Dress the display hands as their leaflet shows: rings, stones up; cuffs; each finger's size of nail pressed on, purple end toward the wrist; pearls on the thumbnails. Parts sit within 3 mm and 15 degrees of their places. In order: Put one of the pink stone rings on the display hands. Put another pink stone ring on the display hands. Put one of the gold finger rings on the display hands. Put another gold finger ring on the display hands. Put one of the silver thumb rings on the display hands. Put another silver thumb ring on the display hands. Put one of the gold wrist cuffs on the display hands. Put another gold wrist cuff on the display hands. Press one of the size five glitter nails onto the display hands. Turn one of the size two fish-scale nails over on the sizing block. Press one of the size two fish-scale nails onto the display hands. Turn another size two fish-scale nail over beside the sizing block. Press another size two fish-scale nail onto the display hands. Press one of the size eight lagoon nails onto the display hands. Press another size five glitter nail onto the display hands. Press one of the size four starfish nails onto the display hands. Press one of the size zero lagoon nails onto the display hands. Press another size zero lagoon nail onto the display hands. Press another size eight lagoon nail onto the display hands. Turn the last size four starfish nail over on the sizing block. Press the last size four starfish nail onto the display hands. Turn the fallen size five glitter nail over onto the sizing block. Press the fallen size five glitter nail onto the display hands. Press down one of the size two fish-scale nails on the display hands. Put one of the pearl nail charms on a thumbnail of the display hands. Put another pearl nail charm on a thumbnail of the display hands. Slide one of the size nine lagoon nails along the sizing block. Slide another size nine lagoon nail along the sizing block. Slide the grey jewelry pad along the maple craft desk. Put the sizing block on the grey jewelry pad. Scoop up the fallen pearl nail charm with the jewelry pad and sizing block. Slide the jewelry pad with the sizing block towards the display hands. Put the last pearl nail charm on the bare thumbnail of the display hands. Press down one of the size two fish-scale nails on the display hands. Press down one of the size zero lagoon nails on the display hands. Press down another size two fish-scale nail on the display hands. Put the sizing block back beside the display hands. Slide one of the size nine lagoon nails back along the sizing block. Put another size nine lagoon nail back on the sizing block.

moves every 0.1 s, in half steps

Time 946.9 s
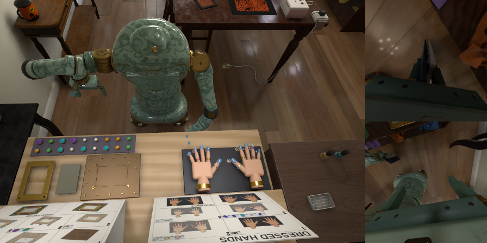C562 R399719400501600505400501494110e335695418 L509873381498600501424499435023e553768409

L500494500
L500490500
L500488502
L500488504
L500488506
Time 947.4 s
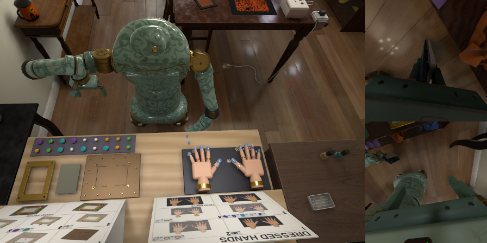C562 R399719400501600505400501494110e335695418 L509871381498600501424499435023e555767409

L500488510
L498488514
L498488514
L498488514
L498490514
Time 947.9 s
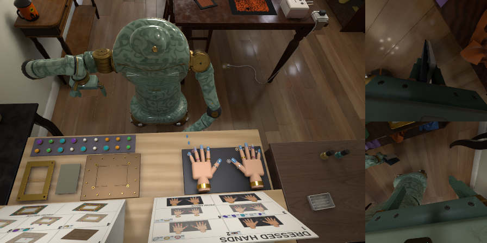C562 R399719400501600505400501494110e335695418 L509868385498600501424499435023e558766410

L500490512
L498492510
L498494506
hold
hold
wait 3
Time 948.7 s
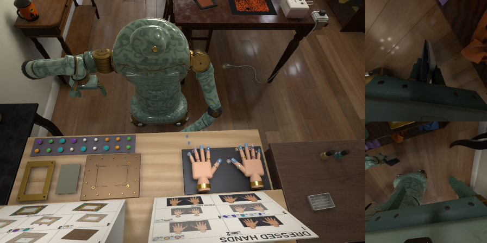C562 R399719400501600505400501494110e335695418 L508867387498600501424499435023e559766411

hold
hold
hold
hold
hold
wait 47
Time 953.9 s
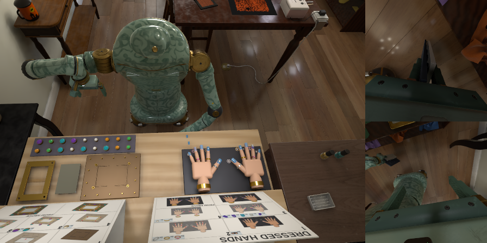C562 R399719400501600505400501494110e335695418 L508867386498600501424499435023e559766411

L498484504
L496470508500498500500
L492454512500496500500
L489444518500496502500
L489438520500496502500
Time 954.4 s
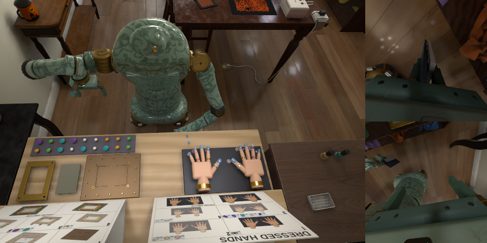C562 R399719400501600505400501494110e335695418 L507859389498600500425499433023e564764411

L489438520500496500500
L487436518502494500500
L489436518e520482491
L489438518500496502500e518482491
L489440520500494502500
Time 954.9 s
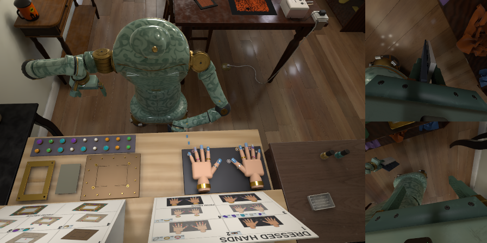C562 R399719400501600505400501494110e335695418 L504842394498600500428499430023e570760411

L489440518502494500500
L488444516502496500500
L490458514
L494474508500498500500
L498486504
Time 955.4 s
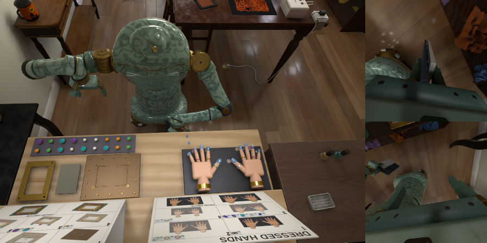C562 R399719400501600505400501494110e335695418 L502829398499600501431500428023e572757409

hold
hold
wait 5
R500498502 L500496500
R500492502e502492500 L500490500e502490502
R500482502e502484502 L500480498e500482506
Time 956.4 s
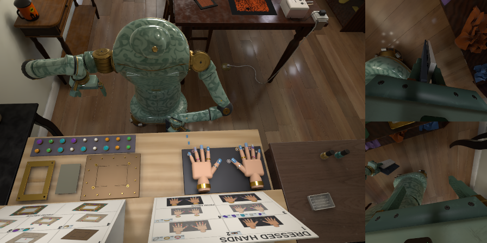C562 R399719400501600505400501494110e335695418 L502828398499600501431500428023e572757409

R500474504e502476504 L500472500498500502500e500472508
R500468504e502470508 L498466500e498464510
R500462504e502460510 L500458500500500500500e496456512
R498454504498500500500e502454512 L500450500e496450510
R498446502e504452510 L500446500e498448510
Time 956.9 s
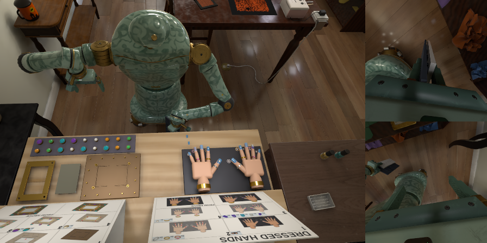C562 R399709400501600504400501494110e336686420 L502818398498600500431499428023e572746412

R500444502e504450508 L500442500e500448508
R500454502e504454510 L500452500e498452510
R500458502e502456512 L500456502e498452510
R500458502e502454512 L500456502e496452510
R500460502e502456512 L500458502498500500500e496452510
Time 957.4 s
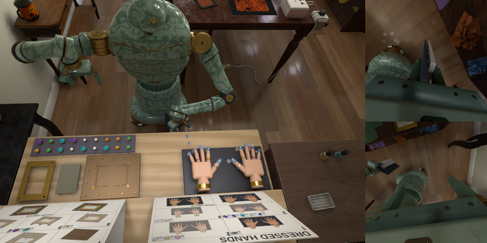C562 R399696401501600504400501494110e337673423 L502805398498600500431499428023e571733415

R500460502e502456512 L500456500e496452510
R500460502e502456512 L500458500e496454510
R500460502e502458512 L500458500e496454510
R498458502e502456512 L500456502e496454510
R498458500e502456512 L500456500e496454510
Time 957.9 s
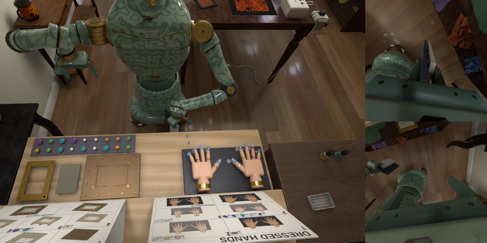C562 R398685401501600504400501494110e337661426 L502794398499600499431498428023e570720418

R500460500e504456510 L500458502e496454510
R500462502e502456510 L500460502e496454510
R500458502e502454510 L500456502e496452510
R500458502e504454510 L500456502e496454510
R500460500e502456510 L500458500e494456510
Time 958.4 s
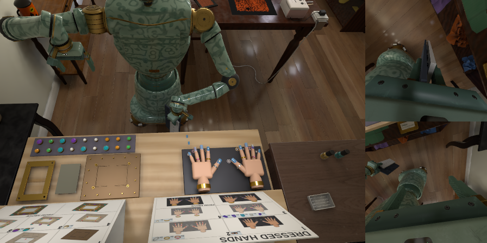C562 R399674401501600504400501494110e338648429 L502783398498600499431498428023e568708420

R500460500e504456510 L500456500e494454510
R500458502e504454510 L500454500e496452510
R500456502e504452510 L500456502502500500500e496452510
R500458500e502452512 L500456502e494454510
R500460500e502452512 L500458500e496454510
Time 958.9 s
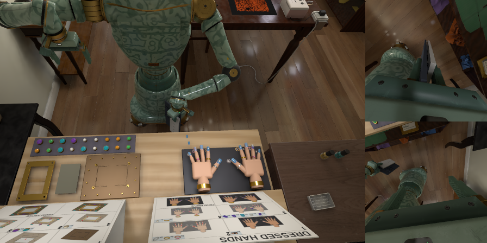C562 R399663400501600504400501494110e339636432 L502772398499600500431499428023e567695423

R500458502e502450512 L500456502e496454510
R500458502e502448512 L500456502e496454510
R500460500500500500500e504450510 L500456502e496454510
R500460500e504452510 L500458502e496456510
R500460500e502452510 L500460500e496456510
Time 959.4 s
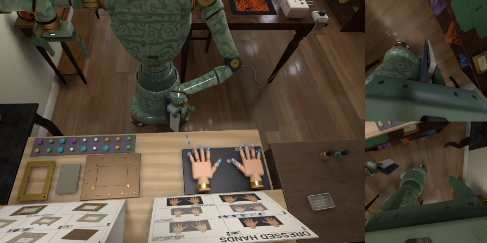C562 R399652400500600504400501494110e340622435 L502761398499600500431499428023e565683426

R500460500500500500500e502452510 L500460500e494456510
R498466500e502456508 L500462502e494458510
R500472500e502464508 L498470502e492464510
R500482500e502474504 L500480502502500500500e494476508
R500490500500500500500e502484502 L500486500e498488504
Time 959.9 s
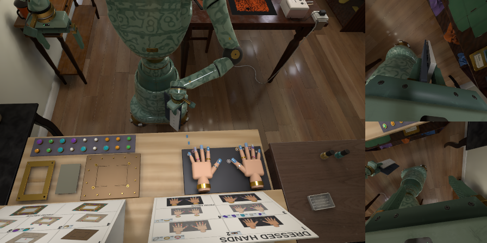C562 R399644400500600505400501494110e341611437 L502753398499600500431499428023e563673429

hold
R500496500 L500496500500500502500
L500496502
hold
hold
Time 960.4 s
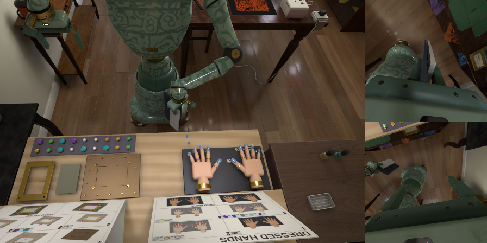C562 R399643400500600505400501494110e341611437 L502753399498600501431499428023e563673429

L500496500
hold
hold
hold
hold
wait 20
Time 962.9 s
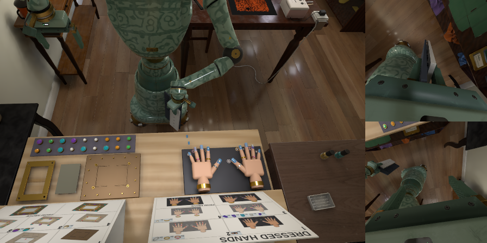C562 R399643400500600505400501494110e341611437 L502753398498600501431499428023e563673429

hold
hold
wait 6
L502484500500502500500
L504466500
L506442500500506500500
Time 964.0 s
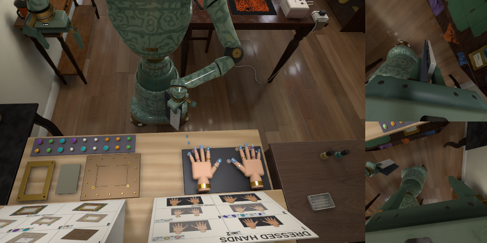C562 R399643400500600505400501494110e341611437 L502749398498600500430499428023e565671428

L506424500500508500500
L508412498500508500500
L510408498502510500500
L510408498502510502500
L510408498500508502500
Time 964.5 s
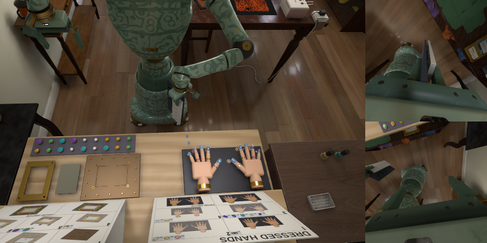C562 R399643400500600505400501494110e341611437 L505727398498600501424499435023e572659425

L510406498500508500500
L510406498500510500500
L510408496500512500500
L514408496500512500500
L518408491500512500500
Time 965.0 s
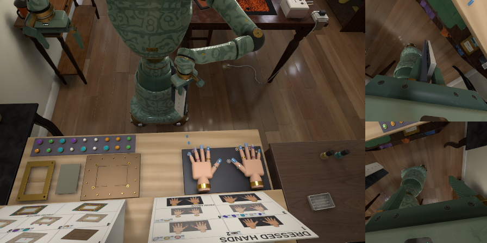C562 R399643400500600505400501494110e341611437 L508702397499600501418500443023e577644422

L522410485500514500500
L525414481500516500500
L531414479500518500500
L533416477500520502500
L537420473500520502500
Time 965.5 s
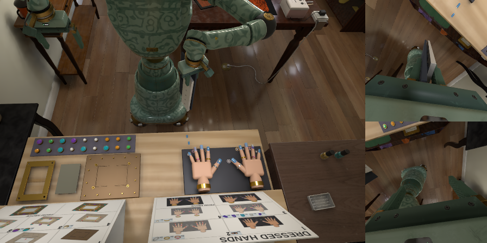C562 R399643400500600505400501494110e341611437 L516679393499600502410500457023e581630423

L541430461498520500500
L545442451498518500500
L548462445500516500500
L550480439500516500500
L548492435498514500500
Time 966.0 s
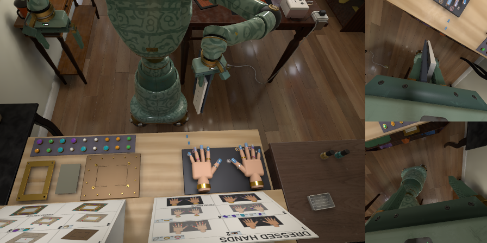C562 R399643400500600505400501494110e341611437 L528666379499600501404499474023e583625425

L546498435498512500500
L546500435500512500500
L548500435500512500500
L546500435498512500500
L548500435498512498500
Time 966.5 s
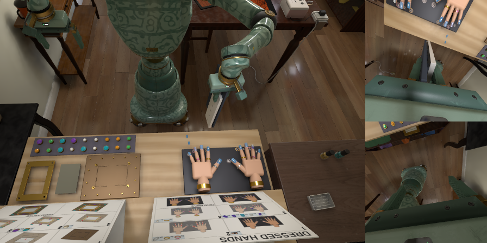C562 R399643400500600505400501494110e341611437 L541667361498600501401498485023e578628421

L542500441500510498500
L537500447500510500500
L527498463
L517498480500504498500
L508496490
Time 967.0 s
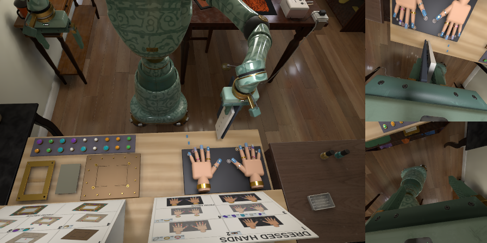C562 R399643400500600505400501494110e341611437 L550667348499600501400499493023e571629415

hold
hold
hold
hold
hold
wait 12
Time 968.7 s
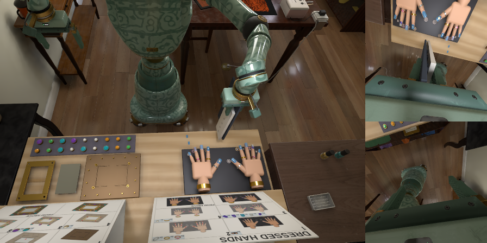C562 R399643400500600505400501494110e341611437 L550667348499600501400499493023e571629415

hold
hold
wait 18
L498506500
L496516496500500496500
L492522494500500494500
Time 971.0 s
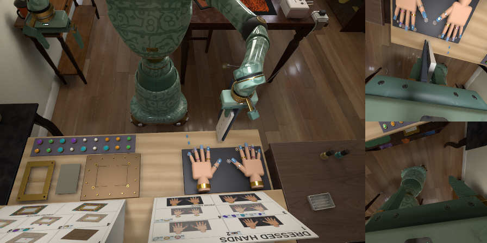C562 R399643400500600505400501494110e341611437 L549670347501600500400501493023e570630415

L492522492500500494500
L492524492502500494500
L492522494502500494500
L494516498
L498510500
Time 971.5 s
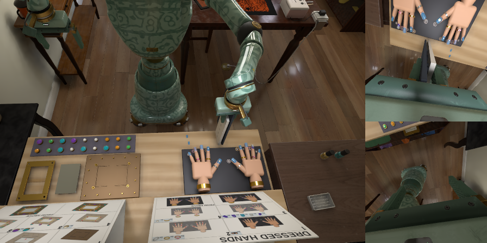C562 R399643400500600505400501494110e341611437 L548676345506600501400506493023e566633413

L500506502
L500504502
hold
hold
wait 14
L500498502
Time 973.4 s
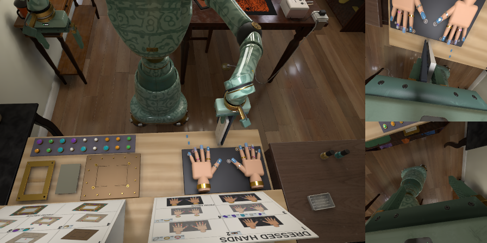C562 R399643400500600505400501494110e341611437 L548677345505600501400505493023e566634413

L500500502
L500500502
L500500502
hold
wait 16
L500498502
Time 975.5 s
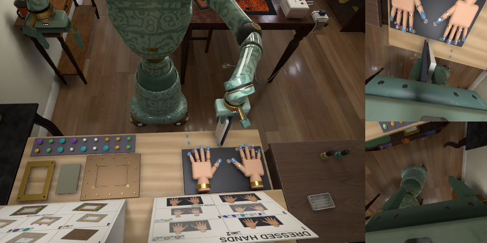C562 R399643400500600505400501494110e341611437 L548678345505600501400505493023e566634413

L500500502
L500500502
L500500502
hold
hold
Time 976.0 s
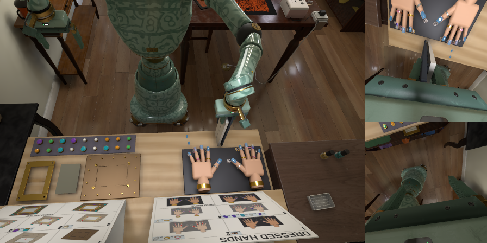C562 R399643400500600505400501494110e341611437 L548679345505600501400505493023e566635413

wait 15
L498498500
L498500500
L500500502
L500502502
hold
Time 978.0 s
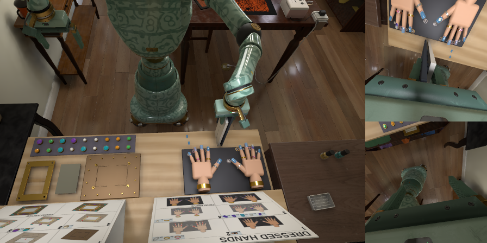C562 R399643400500600505400501494110e341611437 L547679345505600501400505493023e566635413

hold
hold
hold
hold
hold
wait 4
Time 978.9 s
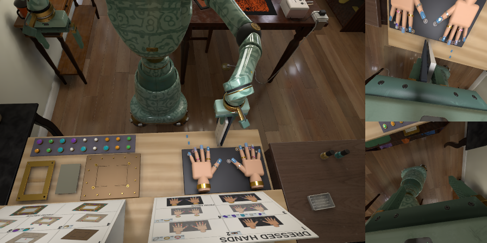C562 R399643400500600505400501494110e341611437 L547679345505600501400506493023e566635413

hold
hold
hold
hold
hold
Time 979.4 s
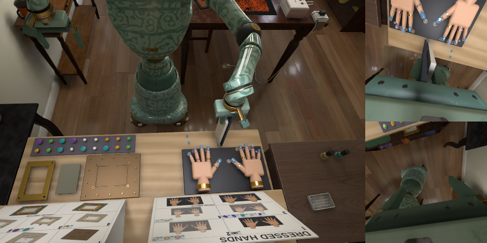C562 R399643400500600505400501494110e341611437 L547679345506600501400506493023e566635413

hold
hold
hold
hold
hold
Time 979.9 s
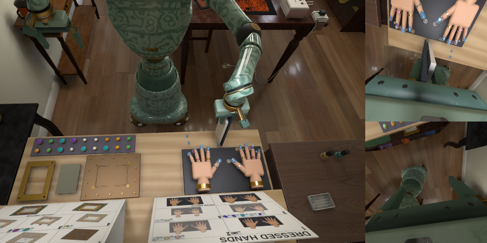C562 R399643400500600505400501494110e341611437 L547679345506600501400506493023e566635413

hold
hold
hold
hold
hold
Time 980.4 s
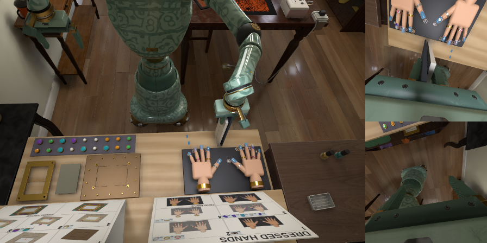C562 R399643400500600505400501494110e341611437 L547679345506600501400506493023e566635413

hold
hold
hold
hold
hold
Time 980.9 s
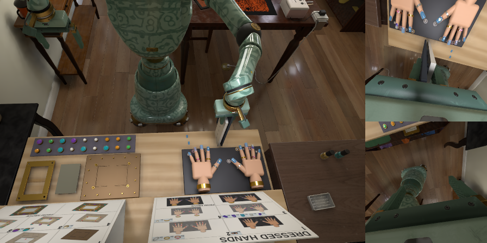C562 R399643400500600505400501494110e341611437 L547679345506600501400506493023e566635413

hold
hold
hold
hold
hold
hold
